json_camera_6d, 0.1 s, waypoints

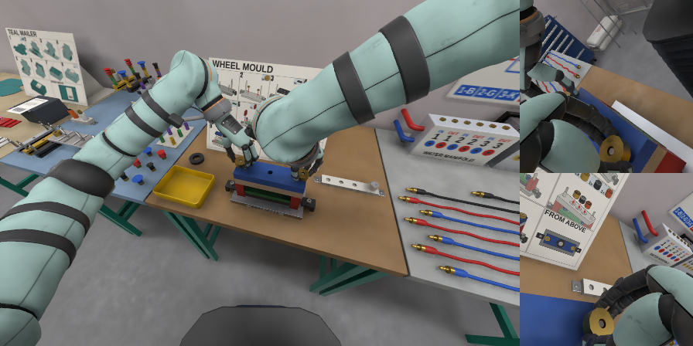R 101 3 410, -1 64 76, 81 -44 39, 23, tips 13 22 104, 20 58 105, 5 58 105. L -49 -30 437, 1 64 77, -87 -37 31, 24, tips 14 -21 104, 20 -58 105, 5 -58 105. Base. Head 1 39. Camera 1304, 0 -64 -77
{"right": {"position": [0.101, 0.003, 0.410], "rotation": [-0.588, -0.623, 0.517, 0.809, -0.444, 0.385], "gripper": 0.023, "thumb": [0.013, 0.022, 0.104], "index": [0.020, 0.058, 0.105], "middle": [0.005, 0.058, 0.105]}, "left": {"position": [-0.049, -0.030, 0.437], "rotation": [-0.485, 0.675, -0.556, -0.874, -0.371, 0.313], "gripper": 0.024, "thumb": [0.014, -0.021, 0.104], "index": [0.020, -0.058, 0.105], "middle": [0.005, -0.058, 0.105]}, "base": [0.000, 0.000, 0.000], "head": [0.010, 0.676]}

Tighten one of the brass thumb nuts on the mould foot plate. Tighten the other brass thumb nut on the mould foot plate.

{"right": {"position": [0.101, 0.004, 0.409], "rotation": [-0.581, -0.626, 0.521, 0.814, -0.441, 0.378], "gripper": 0.024, "thumb": [0.013, 0.021, 0.104], "index": [0.020, 0.058, 0.105], "middle": [0.005, 0.059, 0.105]}, "left": {"position": [-0.048, -0.029, 0.437], "rotation": [-0.493, 0.670, -0.555, -0.870, -0.378, 0.317], "gripper": 0.025, "thumb": [0.014, -0.020, 0.104], "index": [0.020, -0.059, 0.105], "middle": [0.005, -0.059, 0.105]}, "base": [0.000, 0.000, 0.000], "head": [0.012, 0.676]}
